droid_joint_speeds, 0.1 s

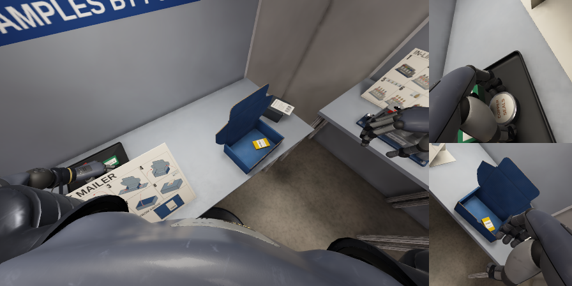R joints 53 106 -45 120 129 -66 -47, 358 -371 357, 0 0 -100, 50 87 0, 40, tips 15 19 124, 21 74 125, 4 74 125, -12 75 122, -27 77 109. L joints 89 108 -142 94 154 -28 -107, 237 526 19, 0 0 -100, -81 58 0, 54, tips 15 -12 124, 24 -82 126, 6 -79 125, -10 -40 66, -22 -39 60. Torso joints 755. Base. Camera 117 11 671, 51 8 -86, 16 -99 0

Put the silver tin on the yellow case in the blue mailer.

[0.00, 0.01, 0.00, 0.00, 0.00, 0.00, -0.01, 0.59, 0.000, 0.000, 0.000, 0.000, 0.000, 0.000, 0.000, 0.000, 0.000, 0.000, 0.000, 0.000, 0.000, 0.000, 0.000, -0.01, 0.00, 0.01, 0.01, -0.01, 0.00, 0.00, 0.52, 0.000, -0.013, 0.000, 0.000, 0.013, 0.000, 0.000, 0.016, 0.000, 0.000, 0.000, 0.000, 0.000, 0.000, 0.000, 0.000, 0.000, 0.000, 0.00]
